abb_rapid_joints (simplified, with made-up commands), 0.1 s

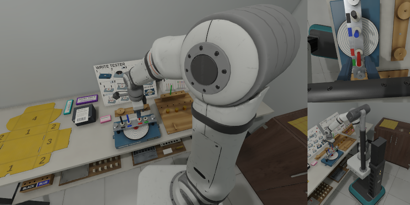R joints -34 9 122 1 48 108, 393 232 1035, 0 2 -100, 96 27 0, 28. Torso joints 514. Base. Camera 4 150 1544, 68 0 -74, 0 -100 0
MoveAbsJ [-34.2,8.9,122.2,1.5,48.4,107.8], v10, fine, tool0;
g_MoveTo 28.3;
Set_torso [513.7];
Set_base [0.0,0.0,0.0];

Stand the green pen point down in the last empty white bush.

MoveAbsJ [-31.6,7.3,118.8,1.4,53.4,105.4], v200, fine, tool0;
g_MoveTo 25.4;
Set_base [-0.2,0.0,0.0];
